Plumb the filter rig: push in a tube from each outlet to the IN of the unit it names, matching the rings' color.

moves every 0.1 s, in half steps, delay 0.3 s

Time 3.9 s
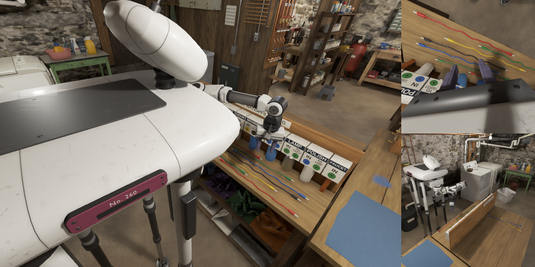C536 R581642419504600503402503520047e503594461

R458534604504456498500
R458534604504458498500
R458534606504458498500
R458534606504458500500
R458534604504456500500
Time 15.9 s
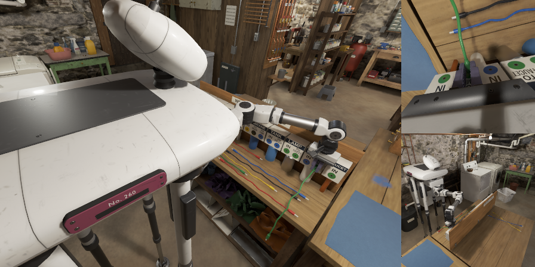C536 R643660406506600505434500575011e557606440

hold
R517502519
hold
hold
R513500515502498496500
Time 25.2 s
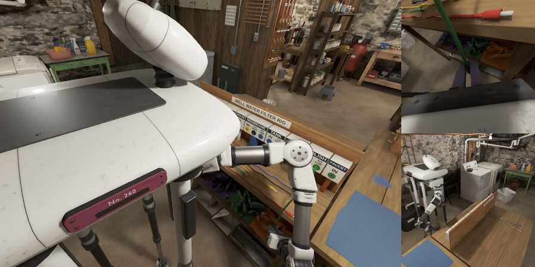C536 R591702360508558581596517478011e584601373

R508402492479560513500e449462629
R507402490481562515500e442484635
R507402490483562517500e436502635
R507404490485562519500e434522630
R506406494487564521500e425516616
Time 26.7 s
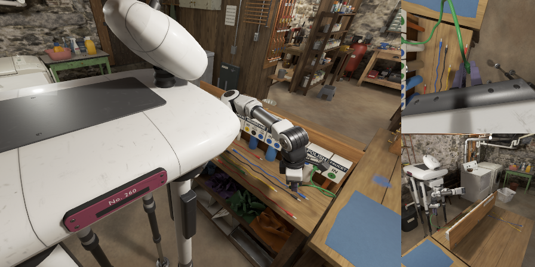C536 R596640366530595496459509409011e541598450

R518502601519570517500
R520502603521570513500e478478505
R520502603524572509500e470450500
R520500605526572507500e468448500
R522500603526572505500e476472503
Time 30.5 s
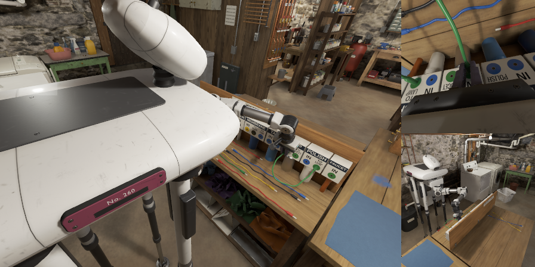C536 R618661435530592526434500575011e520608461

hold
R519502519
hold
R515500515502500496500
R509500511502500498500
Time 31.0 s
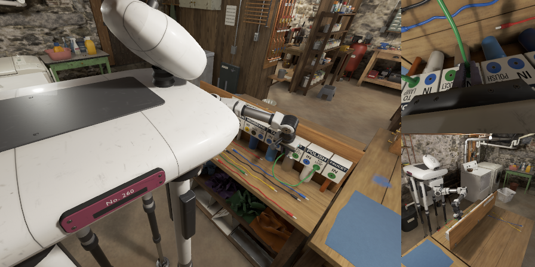C536 R619661436530592526434500575011e521608461

R504500506500500498500e496506502
R498498500500500500500e498510502
R496498498498500502500e500502500
Re500498500
hold
hold
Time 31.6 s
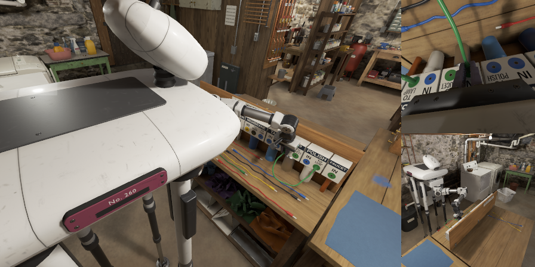C536 R619661436530592526434500575011e520609462

hold
R498498498500500502513
R500498500
hold
R500500500
hold
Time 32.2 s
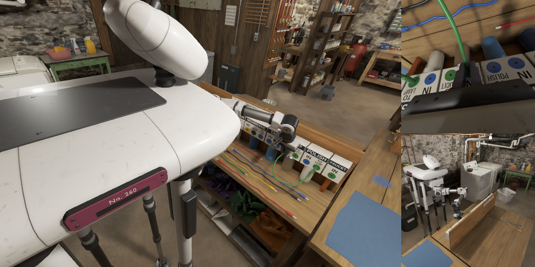C536 R619661436529592525434500575011e520609462

hold
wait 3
R484474497500496500500
R466452500500492500524
R437454518498482502500
R416480541496470504500
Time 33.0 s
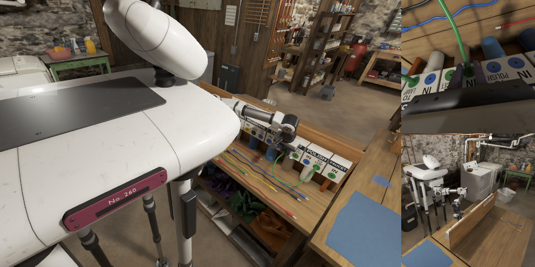C536 R619660436528593525434500575024e521609461

R403502557496464504500
R402512563496462504500e411506511
R402516563494462504500e411514507
R402516561494462504500e410514503
R402516563494462504500
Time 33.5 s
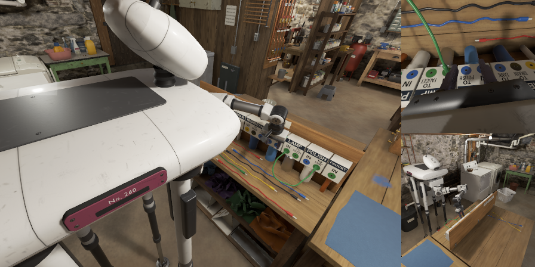C536 R600654444521593529419500559048e507604463

R404514561496462504500
R404516561496462504500
R402516561494464502500
R402516563494462502500
R402516561494462502500e417518477
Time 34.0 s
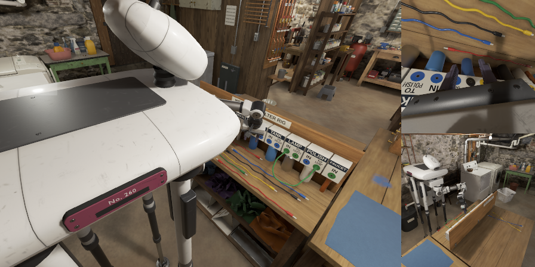C536 R576658460509595529404500529048e484607464

R404516561494462502500
R404516561494462500500
R404514561494462500500
R405514559494462500500
R405516559494464500500
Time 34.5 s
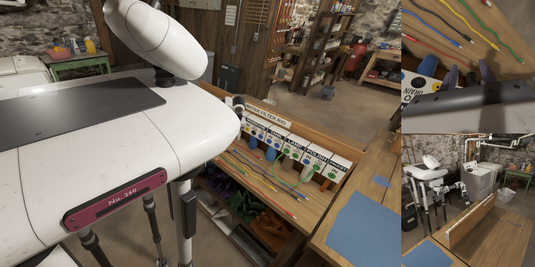C536 R553662473501597526400500500048e463610459

R404516561496464500500
R406516561496462500500e452514469
R406514561496462498500e460516472
R407516559494462498500e462514472
R407518559494464498500e469512476
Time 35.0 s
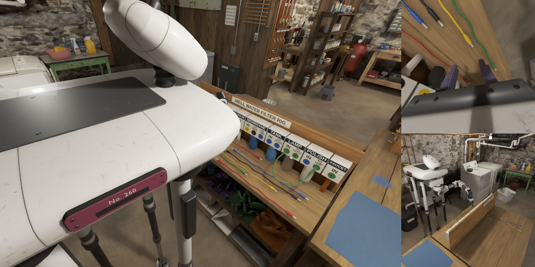C536 R527666490493598519406500465048e446613450

R417530551496468498500e475522481
R433542544498474498500
R458554530498484500500
R479552517
R496534506
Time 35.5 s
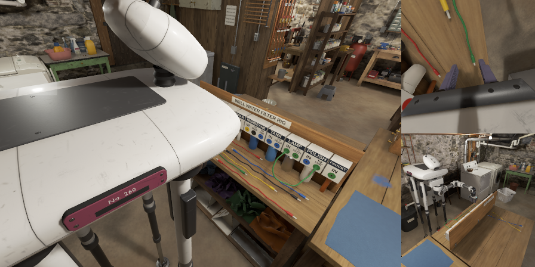C536 R504671504491599512421500438048e437617444

R500512502502500500500
R500500500
hold
hold
hold
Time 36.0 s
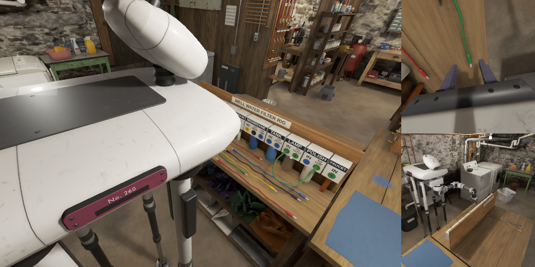C536 R500680507490599511425500434048e436622443

R496518502500500500476
R492536504500502500500e498524498
R490548503e496528496
R492544504e500530498
R494536504e502518500
R496532504
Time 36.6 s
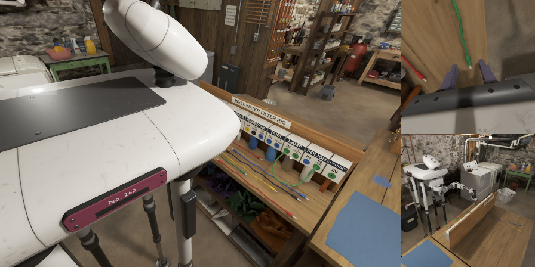C536 R499683508490599511424500435048e436624442

R498520502
hold
hold
R500500500500500500476
hold
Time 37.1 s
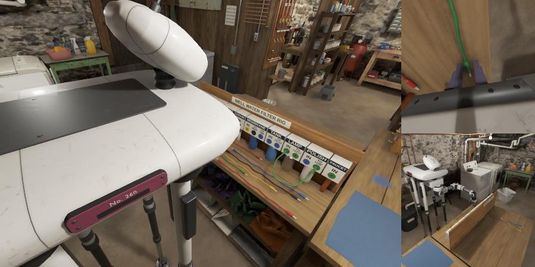C536 R498692508490599512424500435024e436628442

hold
hold
hold
hold
hold
hold
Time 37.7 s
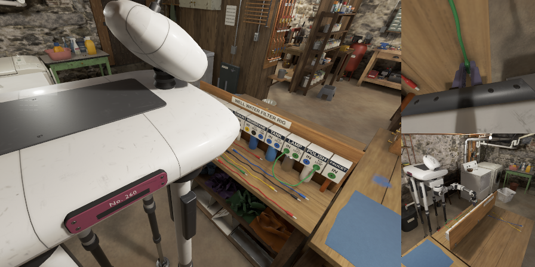C536 R498692508490599512424500435011e436628442

R504468496
R512432493
R523402489498502500500
R533394488496506498500
R541392488496508498500e521452517
R545394489498508498500e527454520
R547394487498508498500e533452522
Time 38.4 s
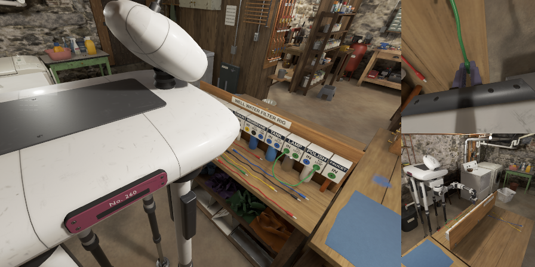C536 R500681507490599511424500435011e436623443

R547394487496508498500e533442518
R549392489496508498500e537416512
R549394489496508498500e540416508
R549394489498508498500
R549394487498508498500
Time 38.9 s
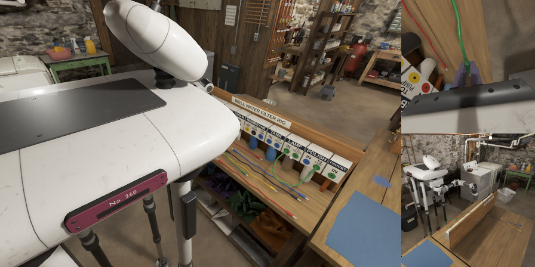C536 R511654504493599510419500441011e442610447

R549394489496508498500
R549394489496508498500
R549394489496508500500
R549394489498508498500
R551394491506508496500e554458505
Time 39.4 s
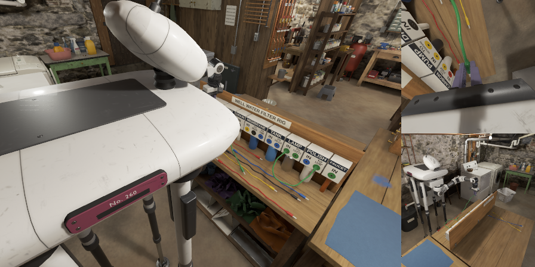C536 R523629501495600508416500446011e453592449

R550394493516508493500e544466502
R550394495527508489500e534474500
R552392497533508484500e528480498
R552390499537508482500e528484500
R554390497537508482500e528480498
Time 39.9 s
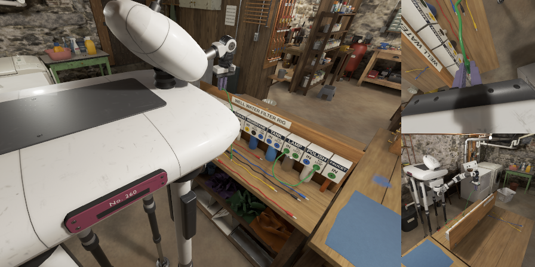C536 R537599498499599511412504453011e467581451

R557392489537510480500e528480498
R557396477535512480500e522476493
R559408457529514482500e524482495
R560422437523516483500e524484495
R557452415513518487500
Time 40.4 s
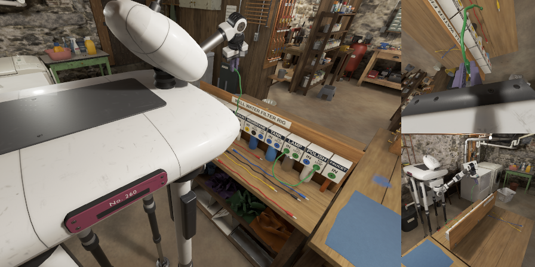C536 R550572497515591539411530465011e474575450

R550480399504518492500
R540508390494518500500
R530526388488518503500
R526540387484518505500
R522546387482516507500
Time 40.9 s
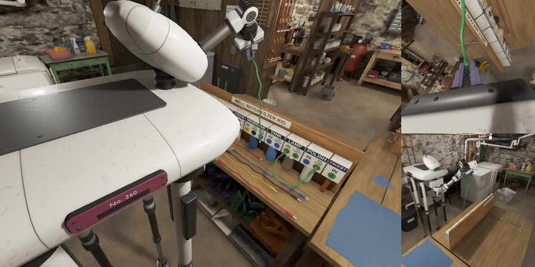C536 R563556482532580551413546482011e479571449

R520548387481516509500
R521548385481516511500
R520548387481516511500
R520548387481516511500e544504508
R520548387481516511500
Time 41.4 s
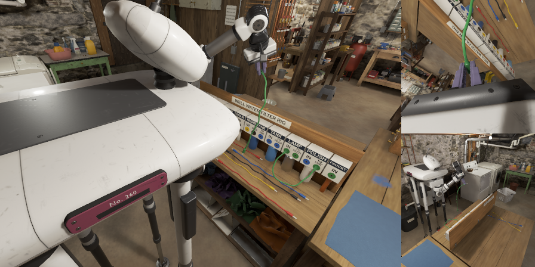C536 R571565451535586536409541491011e483572450

R518548389483516513500
R516556397483514517500
R511568410483512523500
R506584438480508529500
R500594466482506533500
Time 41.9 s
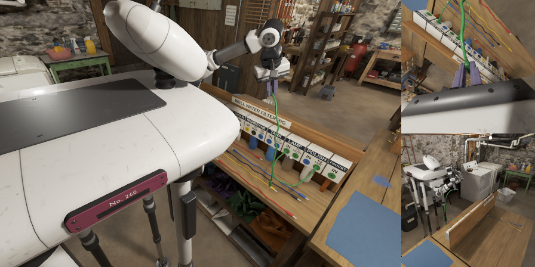C536 R575576425531593520405532498011e493572451

R505600486484508531500
R516602495488512527500
R538598500493520516500
R556596501498528506500
R568592502500536500500
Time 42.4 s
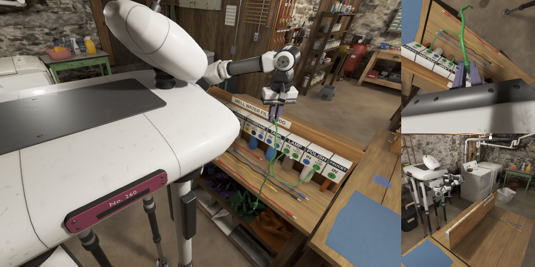C536 R577598409507600503400507504011e504576453

R568586502502536498500
R546556501502524498500
R518522501502510498500
hold
hold
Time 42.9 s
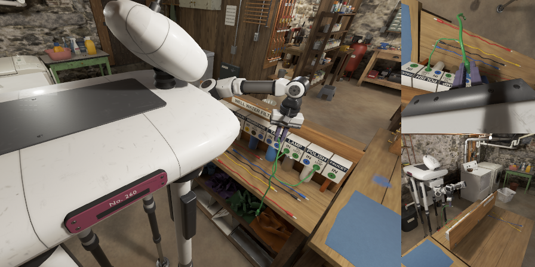C536 R591622409499600500404499528011e519589457

hold
R526538497504522498500e520514499
R552576495508546494500
R567600492512562493500
R564596496515562489500
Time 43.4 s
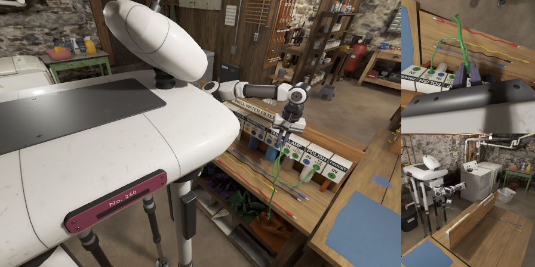C536 R593625409500600501405500532011e520591457

R558582507513550489500
R551566521509534490500
R544550531
R538540536502506498500
R534532538
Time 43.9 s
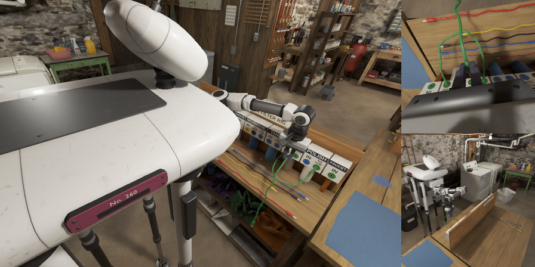C536 R607646408508599509429500570011e530602457

R532530538
R530530538
R528526534
R517516521
hold
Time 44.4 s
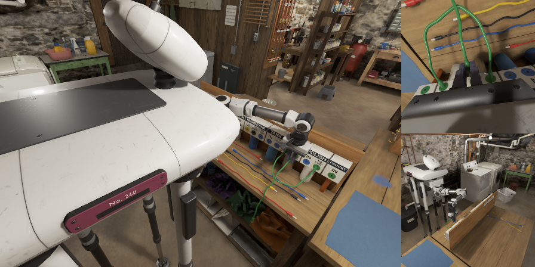C536 R617657417511599510434500575011e533608457

hold
hold
hold
hold
hold
